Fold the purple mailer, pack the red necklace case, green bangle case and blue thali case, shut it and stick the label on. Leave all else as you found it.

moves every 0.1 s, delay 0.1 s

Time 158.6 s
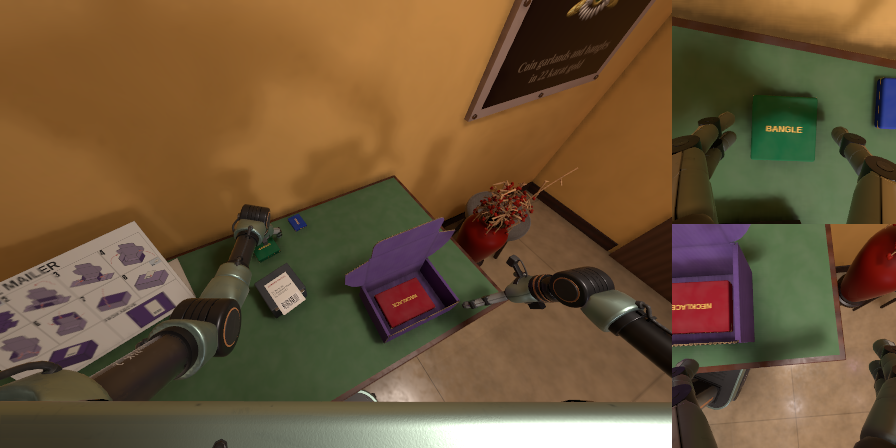C553 R608671317485593534592500540126t500404631i512595633m488595633e628589222 L434693371483595526583500555107t500562645i512439647m488438647e442617279 E500553

L499512499
L499513499500499500500
L499510499
L499506499
hold
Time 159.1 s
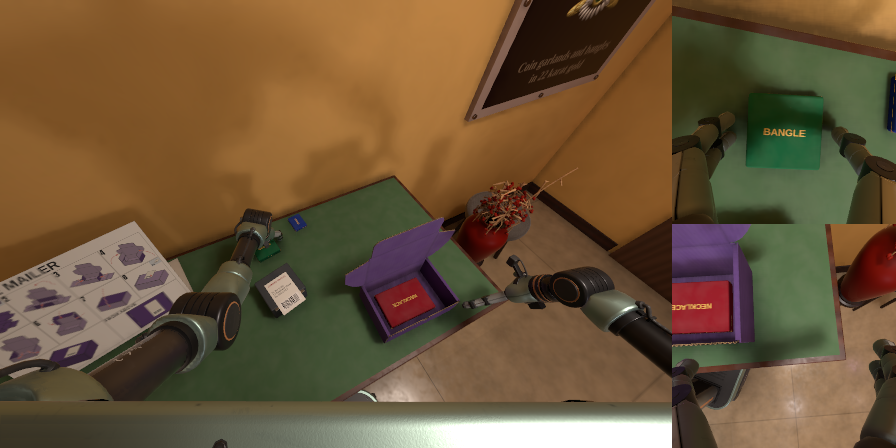C553 R608671317485593534592500540126t500404631i512595633m488595633e628589222 L434699371483595525583500556107t500562645i512439647m488438647e442615281 E500553

hold
Lt500495500i500504500m500504500
Lt500488500i500512500m500512500
Lt500488500m500512500
Li500512500m500512500
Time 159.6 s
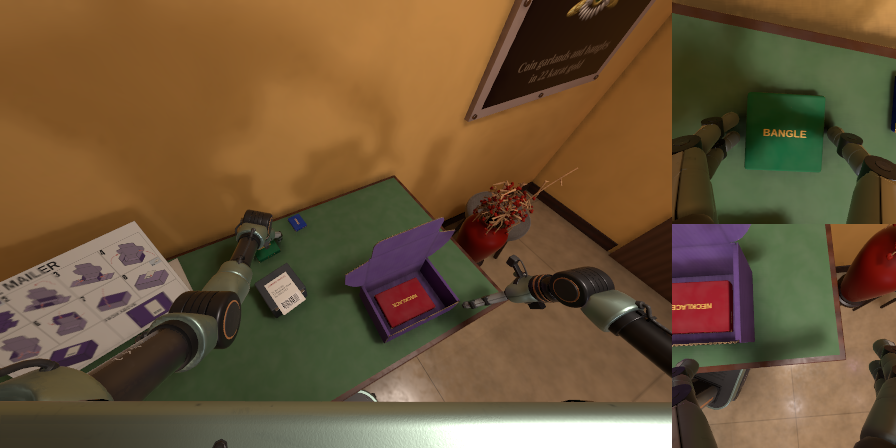C553 R608671317485593534592500540126t500404631i512595633m488595633e628589222 L434699371483595526583500556088t500553645i512448647m488447647e442615281 E500553

Lt500496500i500505500m500505500
Lt500509500i500501500m500505500
Lt500499501i500505500m500505500
Lt500488501i500512500m500512500
Lt500474498i500521498m500521498
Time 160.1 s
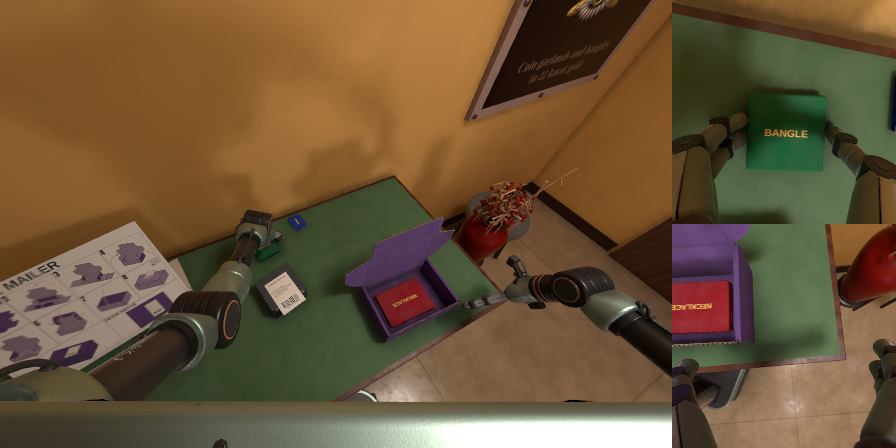C553 R608671317485593534592500540126t500404631i512595633m488595633e628589222 L434699371483595526583500556084t500554646i512453647m488453646e442615282 E500553

Lt500476498i500520498m500520498
Li500521498m500521498
Lt500478498i500520498m500520498
Lt500481498i500518498m500518498
L500499499t500484499i500515499m500515499
L500496499t500485499i500514499m500514499
L499490499t500486500i500512499m500512499
L499479499t500487500i500511499
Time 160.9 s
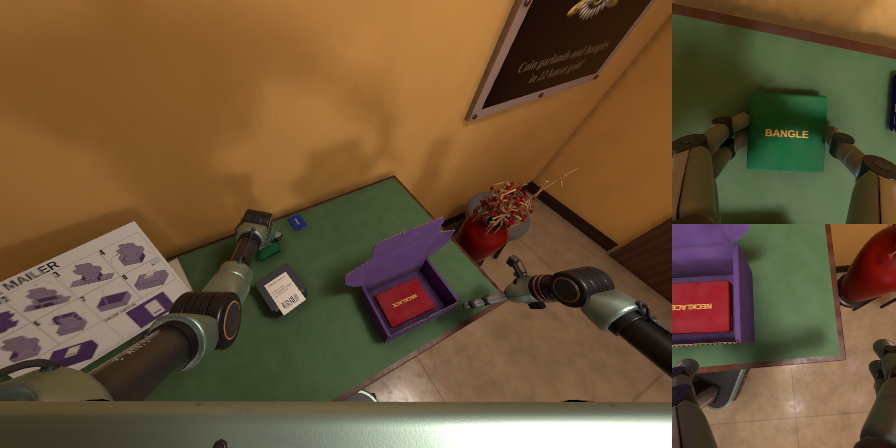C553 R608671317485593534592500540126t500404631i512595633m488595633e628589222 L435697371483595526583500556080t500552645i512455647m488455646e442616280 E500553

L497469498t500488500m500511499
L492463496i500510499
L484463492t500489501m500510500
L474466488i500509500m500509500
L464467485t500489500
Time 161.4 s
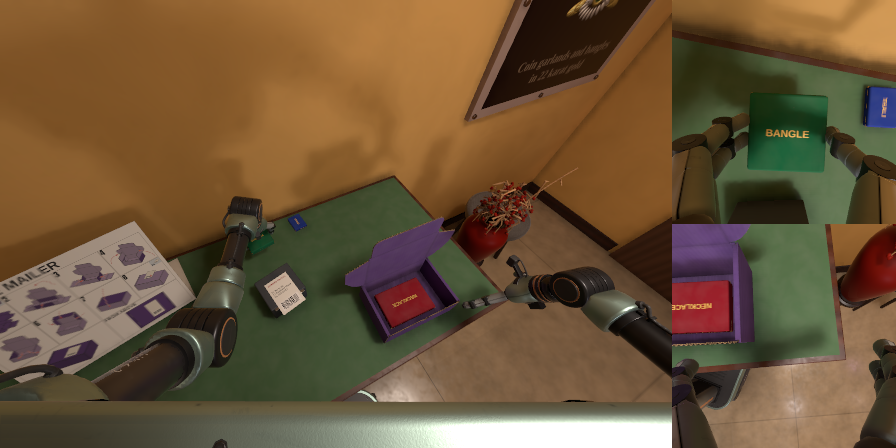C553 R608671317485593534592500540126t500404631i512595633m488595633e628589222 L430681369483595526583500556080t500553646i512456646m488456646e440620275 E500553

L460469483t500490500i500508500m500508500
L460471482t500489500
L459470482
L460470482
L461470482t500490500
